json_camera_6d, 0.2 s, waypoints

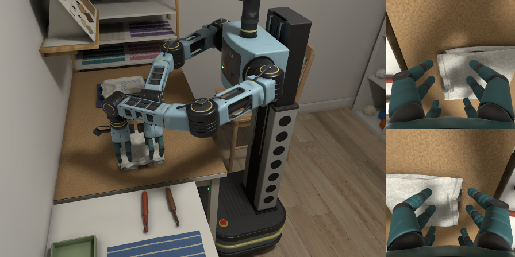R -147 73 1219, -3 77 64, 30 62 -73, 64, tips 18 -42 131, 19 39 131, -19 38 131, -19 -38 131. L -254 87 1199, 0 76 65, -19 -64 75, 64, tips 18 41 131, 19 -39 131, -19 -39 131, -19 40 132. Base. Camera 1640, 0 -80 -60
{"right": {"position": [-0.147, 0.073, 1.219], "rotation": [0.953, -0.174, 0.249, 0.303, 0.616, -0.727], "gripper": 0.064, "thumb": [0.018, -0.042, 0.131], "index": [0.019, 0.039, 0.131], "middle": [-0.019, 0.038, 0.131], "ring": [-0.019, -0.038, 0.131]}, "left": {"position": [-0.254, 0.087, 1.199], "rotation": [-0.982, 0.121, -0.144, -0.188, -0.639, 0.746], "gripper": 0.064, "thumb": [0.018, 0.041, 0.131], "index": [0.019, -0.039, 0.131], "middle": [-0.019, -0.039, 0.131], "ring": [-0.019, 0.040, 0.132]}, "base": [0.000, 0.000, 0.000]}

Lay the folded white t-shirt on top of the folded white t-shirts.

{"right": {"position": [-0.146, 0.082, 1.227], "rotation": [0.952, -0.178, 0.250, 0.306, 0.607, -0.733], "gripper": 0.065, "thumb": [0.018, -0.041, 0.131], "index": [0.019, 0.040, 0.131], "middle": [-0.019, 0.040, 0.131], "ring": [-0.019, -0.040, 0.131]}, "left": {"position": [-0.254, 0.098, 1.205], "rotation": [-0.979, 0.127, -0.161, -0.205, -0.645, 0.736], "gripper": 0.065, "thumb": [0.018, 0.040, 0.131], "index": [0.019, -0.041, 0.131], "middle": [-0.019, -0.041, 0.131], "ring": [-0.019, 0.041, 0.131]}, "base": [0.000, -0.001, -0.001]}
